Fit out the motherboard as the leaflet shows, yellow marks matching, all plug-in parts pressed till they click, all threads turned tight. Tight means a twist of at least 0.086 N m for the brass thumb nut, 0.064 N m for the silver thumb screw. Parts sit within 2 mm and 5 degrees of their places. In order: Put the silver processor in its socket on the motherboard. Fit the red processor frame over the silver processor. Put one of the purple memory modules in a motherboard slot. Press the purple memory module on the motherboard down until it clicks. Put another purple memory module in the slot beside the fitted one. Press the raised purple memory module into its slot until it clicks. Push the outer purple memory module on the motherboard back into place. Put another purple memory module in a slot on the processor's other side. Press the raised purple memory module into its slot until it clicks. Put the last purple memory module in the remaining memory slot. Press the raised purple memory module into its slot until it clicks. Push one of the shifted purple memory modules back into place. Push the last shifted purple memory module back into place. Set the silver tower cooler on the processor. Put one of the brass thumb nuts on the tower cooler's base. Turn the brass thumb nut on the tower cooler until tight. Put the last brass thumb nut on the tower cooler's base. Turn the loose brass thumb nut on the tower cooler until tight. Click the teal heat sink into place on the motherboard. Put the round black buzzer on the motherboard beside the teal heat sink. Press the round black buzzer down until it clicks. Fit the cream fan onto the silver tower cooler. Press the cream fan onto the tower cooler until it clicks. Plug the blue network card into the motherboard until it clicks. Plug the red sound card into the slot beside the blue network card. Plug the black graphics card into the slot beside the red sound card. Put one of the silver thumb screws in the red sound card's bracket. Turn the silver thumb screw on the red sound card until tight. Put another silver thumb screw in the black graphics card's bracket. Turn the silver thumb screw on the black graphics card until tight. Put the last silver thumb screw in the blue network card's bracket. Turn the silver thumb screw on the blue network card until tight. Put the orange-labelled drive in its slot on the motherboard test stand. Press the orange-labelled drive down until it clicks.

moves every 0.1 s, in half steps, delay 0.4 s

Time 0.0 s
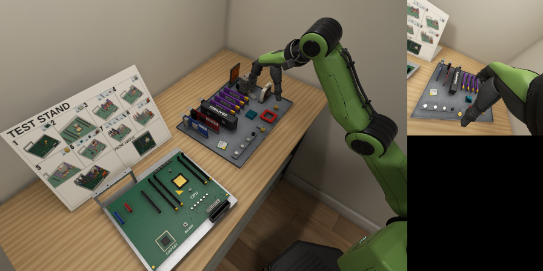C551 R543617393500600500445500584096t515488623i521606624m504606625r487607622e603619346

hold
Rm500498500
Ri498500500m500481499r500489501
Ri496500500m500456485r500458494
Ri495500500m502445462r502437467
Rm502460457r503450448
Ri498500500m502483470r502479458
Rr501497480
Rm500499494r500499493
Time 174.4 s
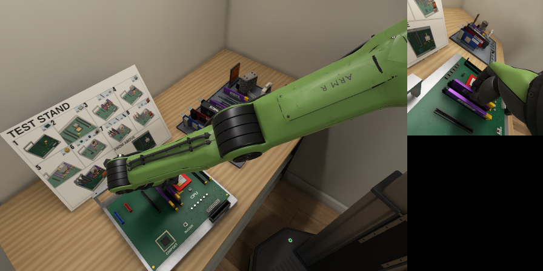C551 R468668336502600495569502573000t515539624i523555625m507555624r490543556e513585320

R500522504
hold
hold
R500520504
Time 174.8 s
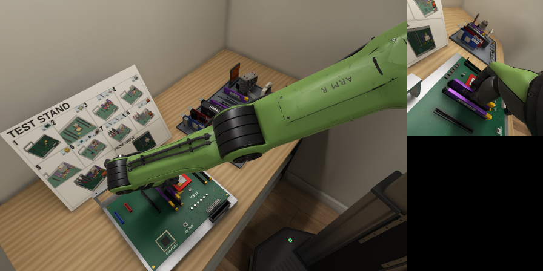C551 R468668336502600495569502572000t515540624i524555625m507555624r490543556e513586320

R500514504e502498498
R500506504e502488498
R500502504e502486498
hold
hold
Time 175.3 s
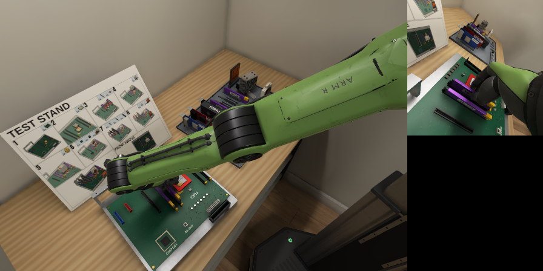C551 R468668336502600495569502572000t515540624i524555625m507555624r490543556e513586320

hold
R500500500500500500500
hold
hold
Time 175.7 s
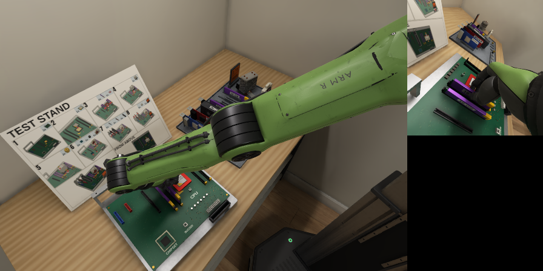C551 R468668336502600495569502572000t515539624i524555625m507555624r490543556e513584320

hold
R500500500500500500500
hold
hold
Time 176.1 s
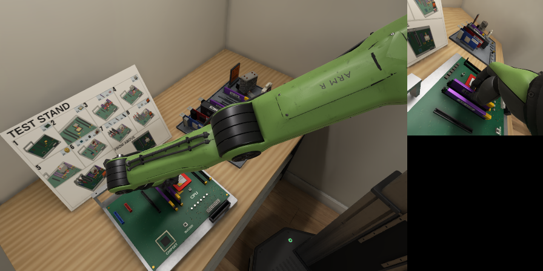C551 R468668336503600495569502572000t516539624i524555625m507555625r490543556e513584320

hold
Rt503531484i496485493m498485492
Rt501513496i499494498m499494498
Rt500499500i501500500m501500500
Rt501498500i501502500m502502500
Rt501498500i500503500m501503500
Rt500498500
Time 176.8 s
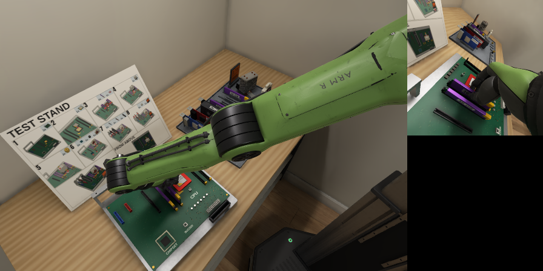C551 R468668336502600495569502572001t515539624i523555625m506555625r490543556e513584320

hold
R508502492506502502500r500499502
R519502483510506504500t500499500m499501500r500499505
R527500473510506502500r500497506
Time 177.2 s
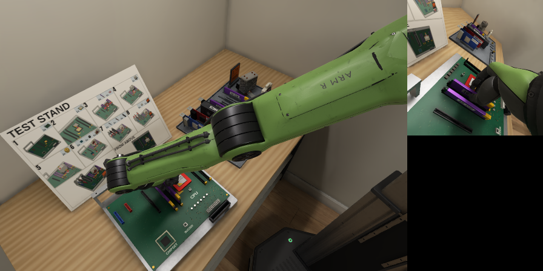C551 R468668336502600495569502572006t516536624i524558625m507557625r490543556e513584320

R527496471506502498500r500498506
R527498473r500499505
R523500475502500498500
R515500485t499500500r500500502
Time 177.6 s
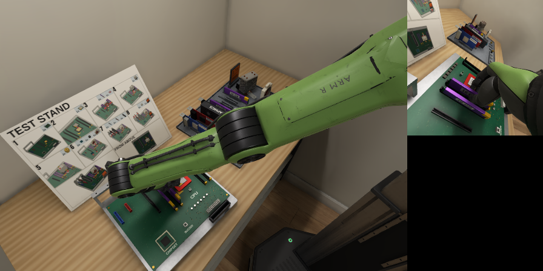C551 R469668335501600499570500571009t516535624i524559625m507559625r490542558e517588320

R504498494i500501500
hold
Rt500503500i500497500m500497500
Rt500504500i500496500m500495500
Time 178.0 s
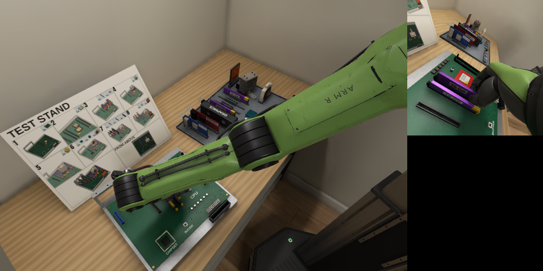C551 R475668329502600502571497571010t516534624i524559625m506559625r490540565e524595320

Rt500504500i500495500m500495500
Rt500499500i500495500
Rt501506498i499497499m500497498
Rt503522491i498491496m499490495r500500498
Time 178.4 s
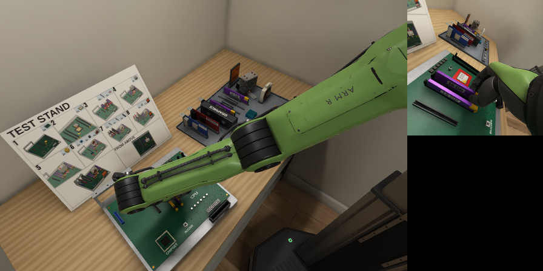C551 R475668329502600502571497570009t515535624i524559625m506559625r490540566e524595320

Rt505536482i496485492m498484491r500500497
Rt506539478i496482491m498482489
Ri496481491m497481489r500500497
Rr500500497
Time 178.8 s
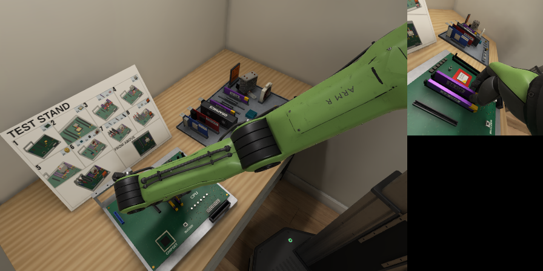C551 R476668329502600502571497570004t515536625i524555626m507555626r490540566e524595320

hold
Rt505537479r500501497
hold
hold
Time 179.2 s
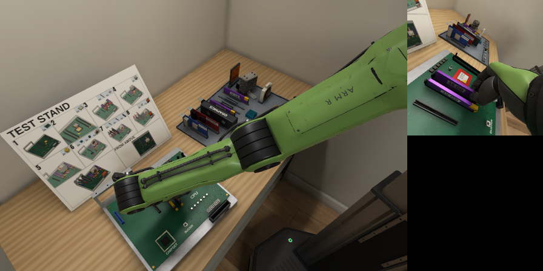C551 R475668329502600502571497570001t515539624i523555625m507555625r490540562e524595320

R500506500r500501498e500506500
R500514500e500514500
R502518500e500518500
R502518500r500501499e502514500
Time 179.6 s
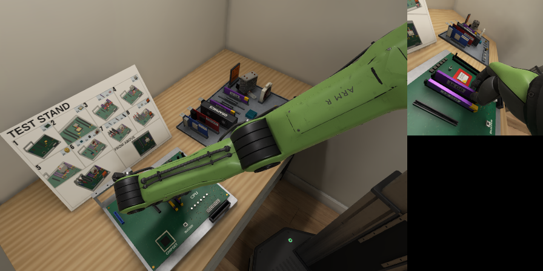C551 R475668329502600502571497570001t515539623i524555625m506555625r490541559e524595320

hold
hold
hold
R498504500
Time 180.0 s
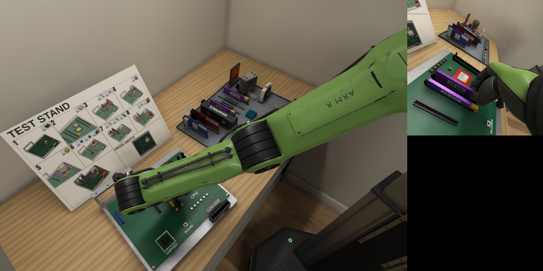C551 R475668329501600502571497570000t515539623i524555625m506555625r490542557e524597320

R496502498t504529486i496485493m499485491
Rt501510496i499495498m500495497
Rt500499500i500501500m502500500
Rt501498500i501502500m503502500
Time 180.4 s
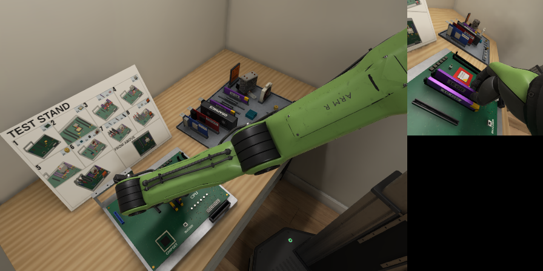C551 R476670328502600502571497570000t515539623i524555625m506555625r490543556e524598320

hold
R498500500
hold
R500498500
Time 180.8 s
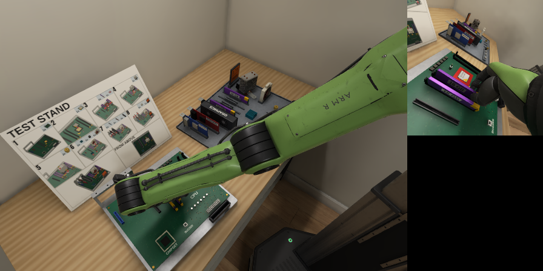C551 R475670328502600502571497570003t514538624i524556625m506556625r490543556e524597320

R500494500
R500488500m501499500
R498480500500500496500
R496470500501506484500
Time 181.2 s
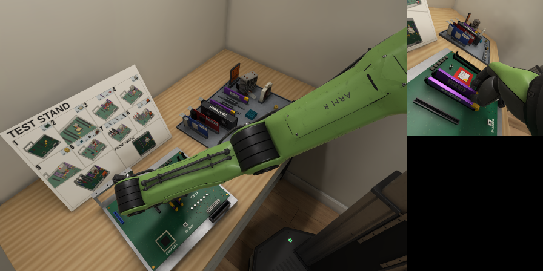C551 R475670328502600502571497570005t515537623i525557625m506558625r490543556e524597320

R494464500499514474500i499499500
R496476500499510480500r500499503
R500492500498504492500m499501500r500498506
Rt500500501i500501500r500497507
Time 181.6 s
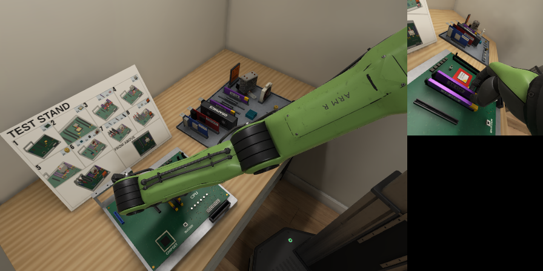C551 R475667328503600502571496570006t515537624i525558625m507558626r490543556e524597321

Rr500499505
Rr500500504
hold
Rt504501500i501505501
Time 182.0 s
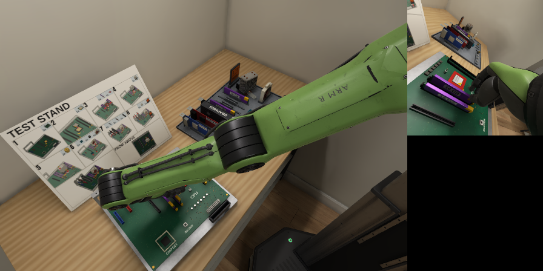C551 R475663328516599501574488566005t515537624i524557625m507557626r490542559e515589317

Rt527512496i503526502m501515504r500499507
Rt545529484i504556493m501542506r498507534
Rt543543469i504570477m499578488r495549553
Rt520550459i500551476m498575474r491593531
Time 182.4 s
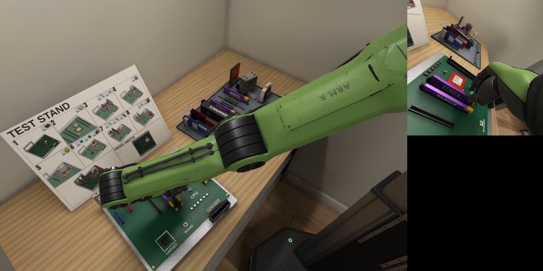C551 R475662328515599501574488566006t515537624i524558625m506558626r490541565e515589317

Rt496541463i498527482m498548473r494588500
Rt490523479i498510492r499551482
Rt493507494i498500500m499503497r501514491
Rt499493506i493477517m499478514r501495504
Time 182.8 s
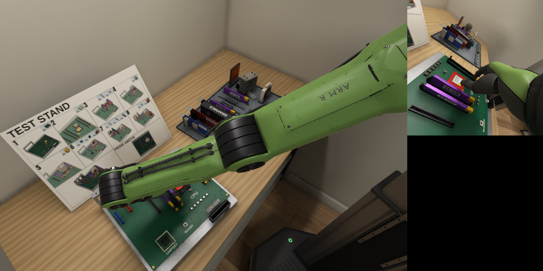C551 R475663328515599501574488566031t560563610i528613620m507604631r488550604e515589317

Rt495479512i490445527m499431519r502457516
Rt485466512i493423519m501402486r506415497
Rt472458502i498434505m502422457r507417460
Rt471463497i500462497m502464457r504451451
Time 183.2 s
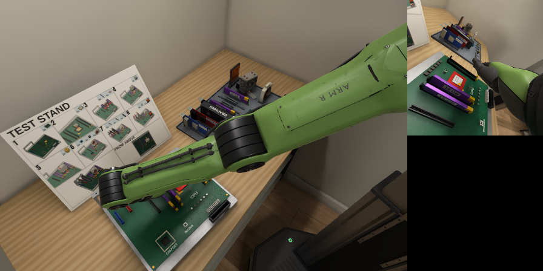C551 R475663328515599501574488566028t559602575i526639602m505651605r482638604e515589317

Rt481478494i500488497
Rt489489496m501498493
Rt495497496m501500495r500500494
R490498490498502504500t498499498
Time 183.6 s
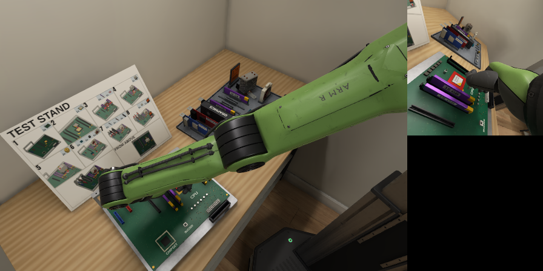C551 R475663328515599501574488566000t542569588i517560628m505551599r488552602e515589317

R471498471496506510500t499499498
R468500466493508512500
R481506481496504508500
R496510496498498504500
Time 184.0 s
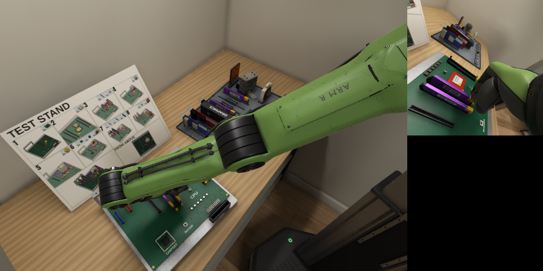C551 R475663328515599501574488566000t522545582i517549625m506543576r490540570e515589317

R502512502
R502512502498498502500
R498508498498498502500
R498508498
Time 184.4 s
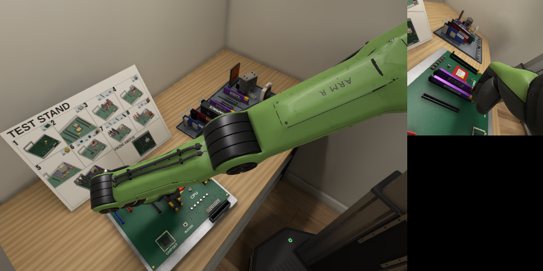C551 R470663323510599497577494563000t521544581i517548625m507543574r490540567e510583312

R500506498500498502500
R502506502500498500500
R504506504
R504504506500500498500
